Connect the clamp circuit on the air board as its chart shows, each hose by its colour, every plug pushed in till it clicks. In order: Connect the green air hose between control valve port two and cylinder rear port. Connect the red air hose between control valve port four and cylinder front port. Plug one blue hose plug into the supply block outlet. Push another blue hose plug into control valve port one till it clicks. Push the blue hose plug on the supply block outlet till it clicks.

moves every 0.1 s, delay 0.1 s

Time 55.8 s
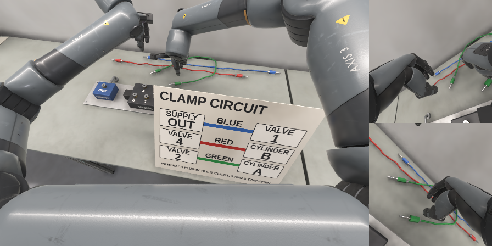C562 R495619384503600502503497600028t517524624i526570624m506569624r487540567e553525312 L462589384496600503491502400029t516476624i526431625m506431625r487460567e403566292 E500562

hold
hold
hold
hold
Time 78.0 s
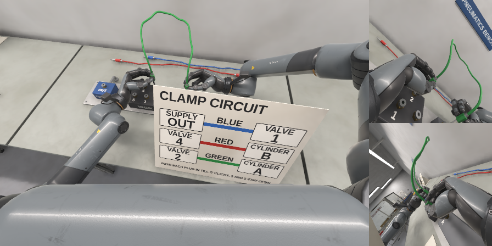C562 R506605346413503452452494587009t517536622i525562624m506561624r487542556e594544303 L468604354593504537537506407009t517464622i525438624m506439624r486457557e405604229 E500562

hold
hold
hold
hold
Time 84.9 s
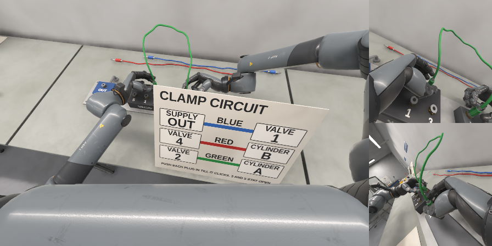C562 R505614347417532454451496587022t519528623i525566625m506568624r487540561e593538304 L469613356583546533535504407026t516475624i525433625m506433625r487460567e408607232 E500562

Ri500501500r500500505 Lt501499500i500499500m500499500
R504498503t499497500i500502500m500501500r500500504 L496498498t501502500i500498500m500498500
R512494507500501499500t499498500i500501500m500501500 L488494495500501501500t501501500i500499500m500499500
R524487513504505497500t500495500i500504500m500504500 L475487496499501505500t500504500i500496500m500497500
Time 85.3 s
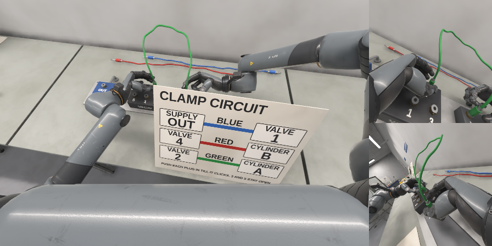C562 R506613348417532455451496587026t517526623i525568624m506568624r487540566e593537303 L467613355583546533535504407027t517475624i525432625m506431625r487460567e408606232 E500562

R537481519509511495500 L461480499498502510500m500497500e457463504
R543481521512518492500 L454477507498504515500
R542485521513522489500t499500500i500499500m500500501 L452477518498505519500t501500500i500501500m500499500
R537488521513523485500t500501500i500499500m500499500 L453480528498505522500t500499500i500501500
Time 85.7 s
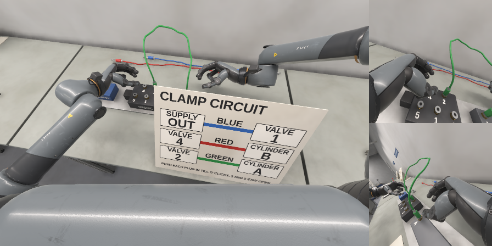C562 R525606359414548483473486595033t517522623i526571624m506571624r487540566e606528293 L447604358572564527528509405033t517478623i526429625m506429625r487460567e386586238 E500562

R532491520510523481500i500500501m500499500 L455483534498506523500m500501500
R530494520506523476500t500502500i500499500m500499500 L456485539498506524500t500497500i500501500m500502500
R529496521502522472500t500506499i500497499m500497499r500500498 L458488541499506524500t500499500m500501500
R530499522499519469500t500502500m500499500r500500501e504495492 L463496544499507523500t500498500i500501500m500502500
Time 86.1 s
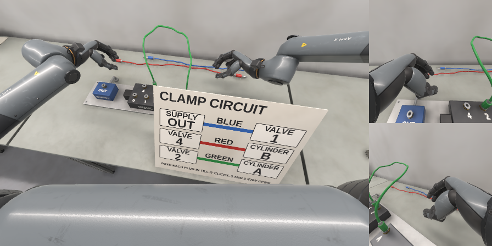C562 R540604369437576515501481598028t517525623i526570624m506570624r487540566e615524281 L427598374547586519515514402029t517476623i526430625m506430625r487460567e379566254 E500562

R532503523496516469500t500499500i500500501r500500501e493489505 L470505547498509522500t500501500m500501500
R533509525493512471500i500501501e484487516 L481515550497510521500
R534515527492509473500 L491524551497510521500t500501500
R534519526491506476500 L498529548497510520500
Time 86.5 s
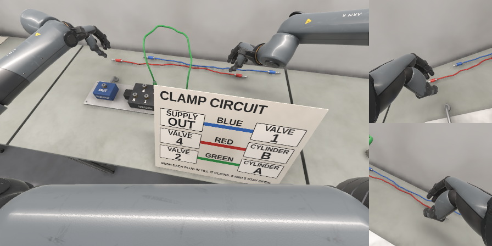C562 R556608378478596515513487598029t517524623i526569625m506569624r487540567e609519286 L417604395521597510495511401029t517476623i526431625m506431625r487460567e389564277 E500562

R532519524491504481500 L502529543497509518500
R526515520493503486500 L504524534497507515500
R520512515494502489500 L503518526498505512500
R512507509496501493500 L502512516499503508500
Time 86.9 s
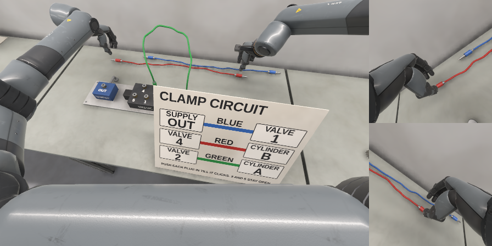C562 R567614386499600505516496599029t517524623i526569625m506569624r487540567e603521293 L416613409501600503483504402029t517476623i526431625m506431625r487460567e402564292 E500562

R504503503
L502503500
hold
hold
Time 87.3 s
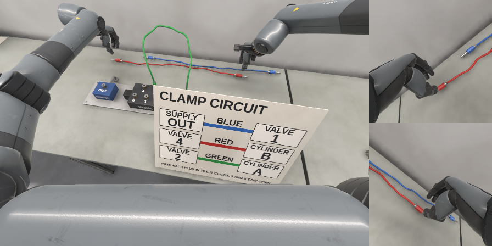C562 R569616387503600502516497599029t517524623i526569625m506569624r487540567e601523296 L416615412497600503481502402029t517476623i526431625m506431625r487460567e409563297 E500562

hold
hold
R500500501 L502501500
hold
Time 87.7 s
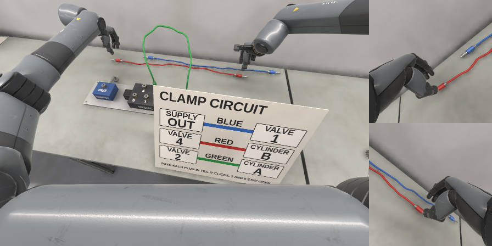C562 R569616388503600502516497599029t517524623i526569625m506569624r487540567e601523295 L417616412497600503481502402029t517476623i526431625m506431625r487460567e409564297 E500562

R500500500
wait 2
R499514501500504500500 L499515500
R498528501500507499500 L499528501500499500500
R498533501500505499500 L499533502
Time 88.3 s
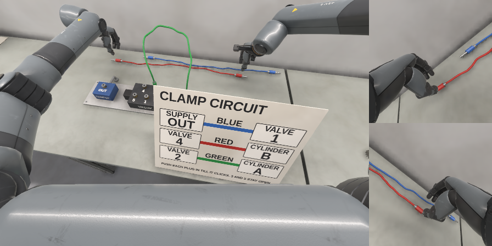C562 R569620388503600502520497598029t517524623i526569625m506569624r487540567e598525299 L417620412497600503481502402029t517476623i526431625m506431625r487460567e411566298 E500562

R498530502500503500500 L499530502
R499522500500502500500 L499522500
R500512499 L500512499501500500500
R500505499 L500505499
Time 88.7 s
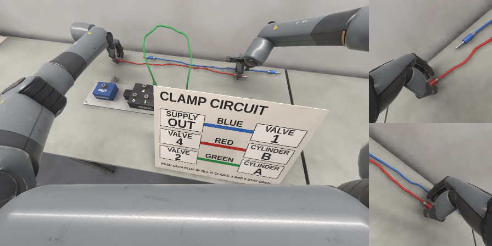C562 R568631388504600502524497597029t517524623i526569625m506569624r487540567e595530301 L417631412497600503482502402029t517476623i526431625m506431625r487460567e416569299 E500562

hold
Rt500499501
hold
Rt501499501
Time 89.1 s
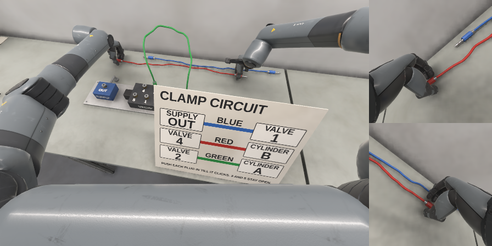C562 R568631389504600502524497597028t516525623i526569625m506569624r487540567e595531302 L417632413497600504482503402029t517476623i526431625m506431625r487460567e416569299 E500562

hold
L500500501
L499500501
hold
L500500501
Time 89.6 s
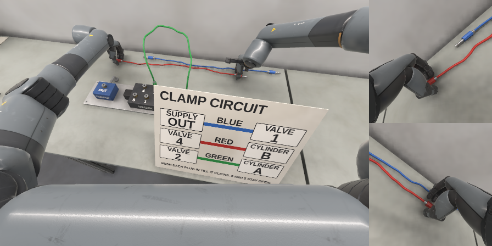C562 R568631389504600502524497597028t516525624i526569625m506569624r487540567e595531302 L416632413497600504482503402029t517476623i526431625m506431625r487460567e416569300 E500562

Rt502498501
hold
hold
L500503501
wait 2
R500502499t501497500 L500501501t500499500
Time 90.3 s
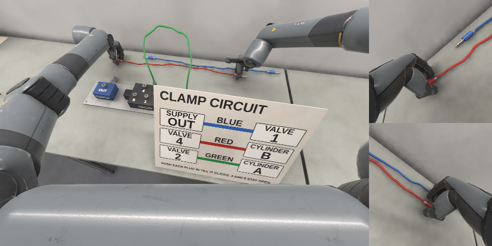C562 R568631389504600502524497597028t517525624i526569625m506569624r487540567e595531302 L416632413497600504482503402029t517477623i526431625m506431625r487460567e416569300 E500562

R500500499t501502500i500496500m500497500 L500500502t500497500i500503500m500503500
R500501500t500503499i500497499m500499499 L499501502i500501500m500502500
R499502500t500510498i500495499m500497499r500500498 L500502501t501490498i500505499m500505498r500500498
Rt501516496i500494498m500494498r500500497 Lt501482495i499508498m500508497r500500497
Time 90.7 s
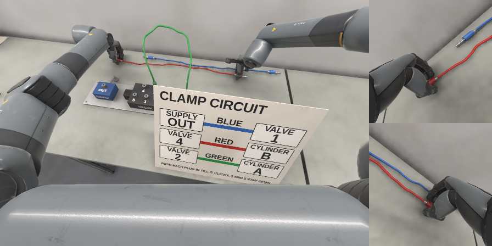C562 R568631388504600502524497597022t517528623i525566624m506567624r487540566e595530302 L416632413497600503482503402023t517473623i525433624m506434624r487460566e417569300 E500562

R500502500t501515496i500494498r500500497 L500502501t502482495i499509498m500509497r500500497
Ri500496499m500496499r500500497 Lt501489497r500500497
Rt500506499r500500497 Lt501492498r500500497
Rt501514496i499491498m500493498r500500497 Lt502484494i499509497m500508497r500500497
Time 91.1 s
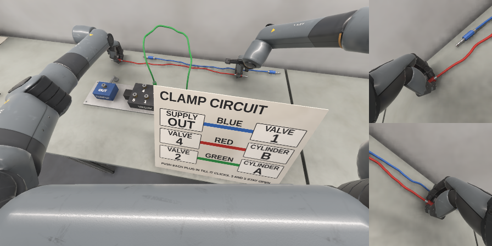C562 R568631388504600502524497597011t517536622i525564624m506564623r487540562e595531302 L416632413497600504482503402011t517465622i525437624m506438623r487460562e417569300 E500562

Rt502520492i499488496m500490496r500500497 L500501500t502480492i499511497m500510496r500500497
Rt503521491i499488496r500500497 Lt502478491i499512496m500511496r500500497
Rt503522491i499486496m500489496 Lm500512496
Rr500501498 Lt503478491i499513496r500499498
